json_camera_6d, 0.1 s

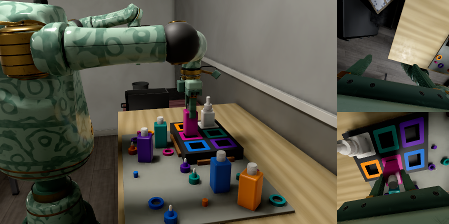R 77 1 950, 2 95 32, 18 32 -93, 42. L -155 -248 1320, 3 94 33, 24 31 -92, 110. Base. Camera 449, -2 -94 -33
{"right": {"position": [0.077, 0.001, 0.950], "rotation": [0.984, -0.075, 0.159, 0.175, 0.316, -0.932], "gripper": 0.042}, "left": {"position": [-0.155, -0.248, 1.320], "rotation": [0.969, -0.105, 0.222, 0.244, 0.311, -0.919], "gripper": 0.110}, "base": [0.000, 0.000, 0.000]}

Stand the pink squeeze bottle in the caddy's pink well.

{"right": {"position": [0.078, 0.008, 0.952], "rotation": [0.984, -0.079, 0.158, 0.175, 0.321, -0.931], "gripper": 0.028}, "left": {"position": [-0.155, -0.248, 1.319], "rotation": [0.969, -0.105, 0.222, 0.244, 0.311, -0.918], "gripper": 0.110}, "base": [0.000, 0.000, 0.000]}
